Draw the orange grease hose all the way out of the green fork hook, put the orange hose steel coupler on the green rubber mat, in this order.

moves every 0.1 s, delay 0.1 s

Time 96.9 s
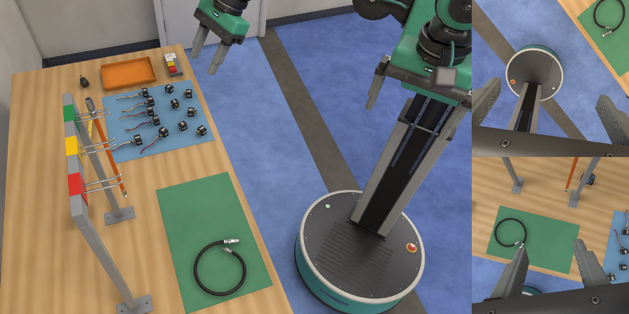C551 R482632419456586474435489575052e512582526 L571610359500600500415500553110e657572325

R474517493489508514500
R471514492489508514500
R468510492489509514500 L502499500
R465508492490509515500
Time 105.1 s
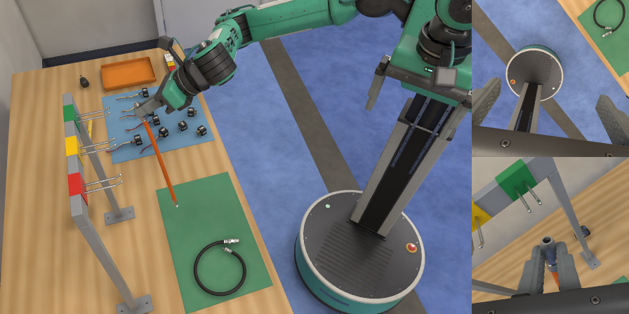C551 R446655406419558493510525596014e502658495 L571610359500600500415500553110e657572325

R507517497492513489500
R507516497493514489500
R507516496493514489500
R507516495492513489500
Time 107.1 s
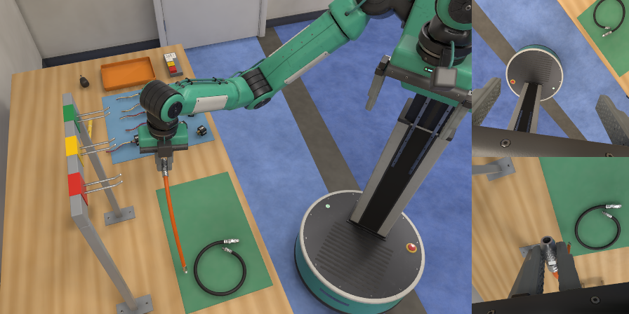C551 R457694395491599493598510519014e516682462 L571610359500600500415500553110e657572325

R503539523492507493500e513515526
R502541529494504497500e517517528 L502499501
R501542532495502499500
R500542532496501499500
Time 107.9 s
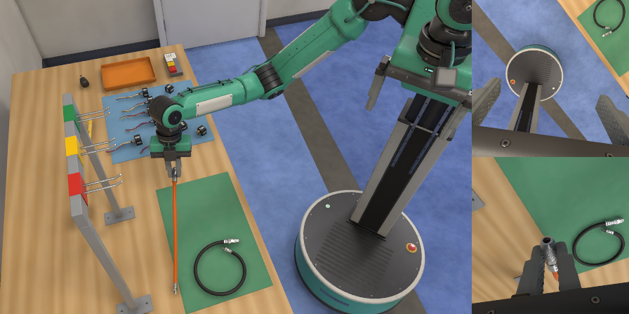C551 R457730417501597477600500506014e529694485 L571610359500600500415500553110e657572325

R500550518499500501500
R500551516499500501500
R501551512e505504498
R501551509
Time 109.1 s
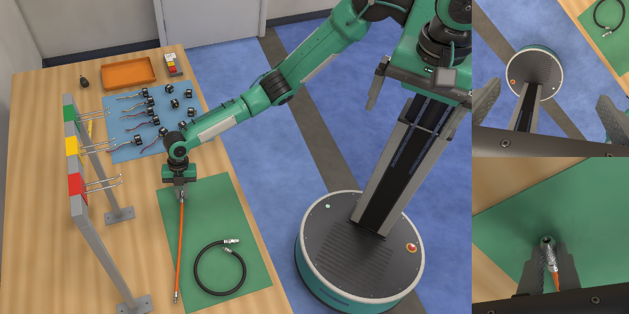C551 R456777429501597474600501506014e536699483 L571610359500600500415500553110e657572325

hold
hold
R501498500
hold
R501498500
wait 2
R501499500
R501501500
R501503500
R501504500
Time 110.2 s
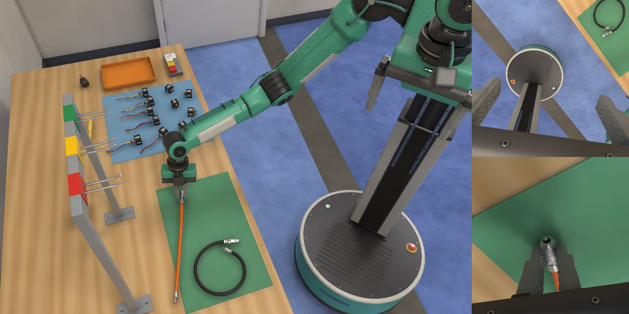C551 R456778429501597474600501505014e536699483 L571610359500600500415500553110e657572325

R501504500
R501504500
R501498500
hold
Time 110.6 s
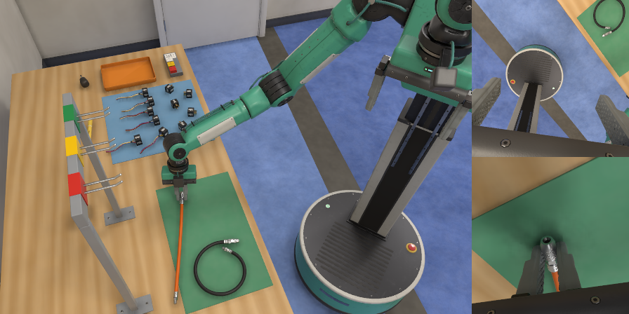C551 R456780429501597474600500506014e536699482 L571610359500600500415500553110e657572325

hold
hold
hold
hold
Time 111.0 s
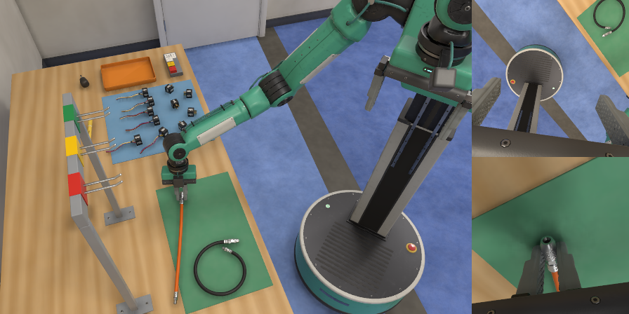C551 R456780429501597474600500505014e536699482 L571610359500600500415500553110e657572325

R502498500500500500526
hold
hold
R501499500
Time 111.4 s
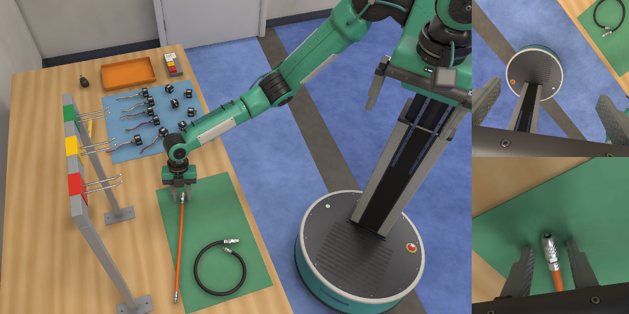C551 R456780429501597474600500505040e536699482 L571610359500600500415500553110e657572325

hold
R501495500
R502490501500500500540
R501480501500500500540
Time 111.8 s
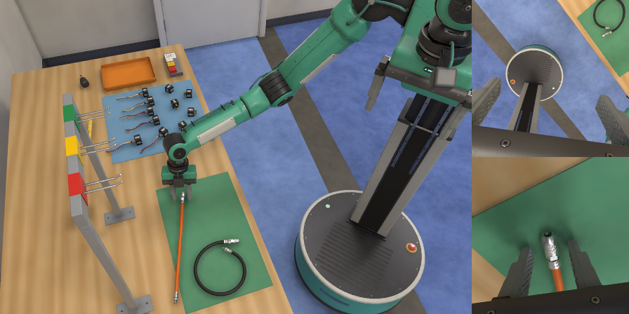C551 R456779429501597474600500505040e536699482 L571610359500600500415500553110e657572325

R501469501499500500540
R501460501499500500540
R502454500500500500523
R501453500
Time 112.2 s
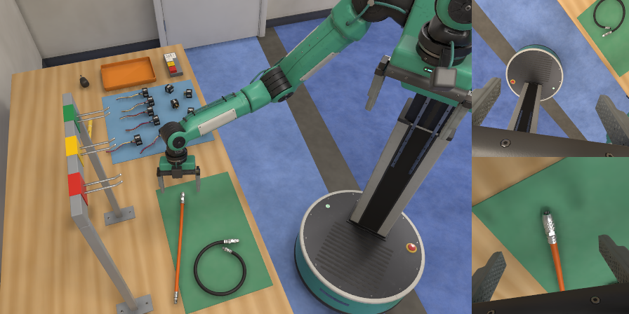C551 R456765429501596474600501506110e537699487 L571610359500600500415500553110e657572325

R500457501
R501467501
R502479500
R501489500
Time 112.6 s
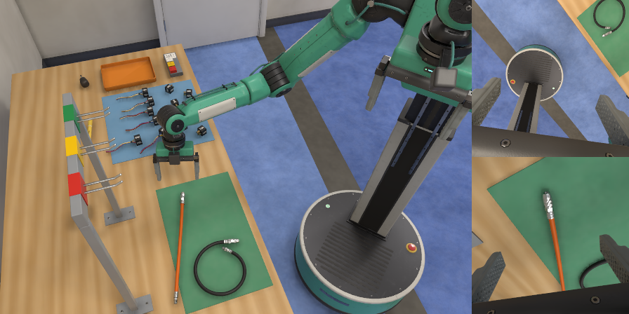C551 R456749429501597474600501505110e536697491 L571610359500600500415500553110e657572325

R501494500
hold
hold
hold
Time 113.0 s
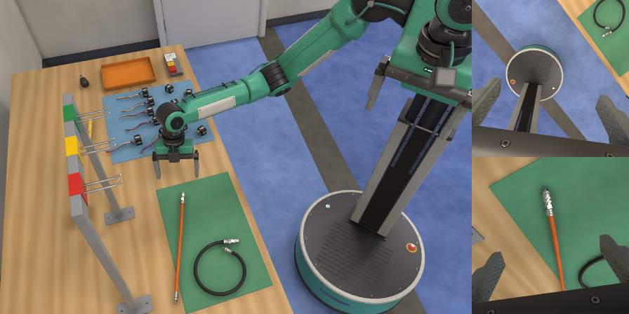C551 R456747429501597474600500506110e535697491 L571610359500600500415500553110e657572325

hold
hold
hold
hold
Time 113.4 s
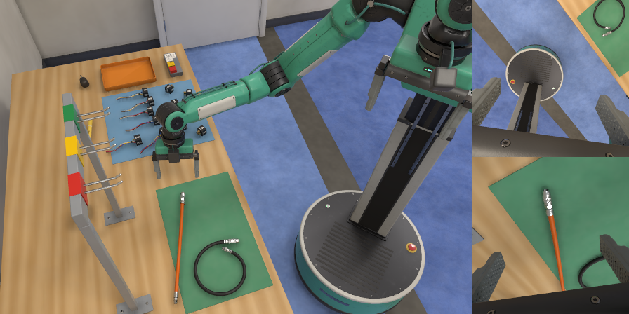C551 R456747429501597474600500506110e535697491 L571610359500600500415500553110e657572325

hold
hold
hold
hold
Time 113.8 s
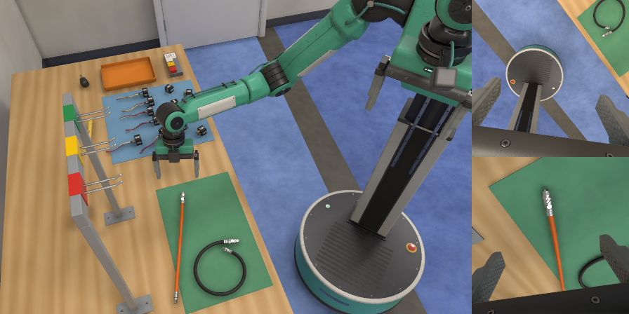C551 R456747429501597474600500506110e535697491 L571610359500600500415500553110e657572325

done
